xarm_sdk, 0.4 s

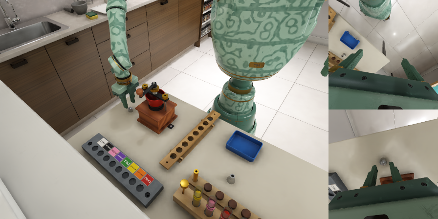R 271 -539 51, 1 0 -100, -86 50 -1, 35. L 362 181 308, 0 1 -100, 0 100 1, 110. Base. Camera 917 -271 654, -71 -12 -70, -13 99 -4
right.set_servo_cartesian([271.3, -539.0, 50.5, -179.7, 0.2, -120.3])
right.set_gripper_position(267)
left.set_servo_cartesian([362.5, 180.6, 307.9, 179.6, 0.0, 180.0])
left.set_gripper_position(850)
base.move(0.0, 0.0, 0.0)

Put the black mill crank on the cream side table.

right.set_servo_cartesian([278.7, -522.2, 150.0, -179.9, 0.1, -154.1])
left.set_servo_cartesian([362.6, 180.7, 307.9, 179.7, 0.0, 180.0])
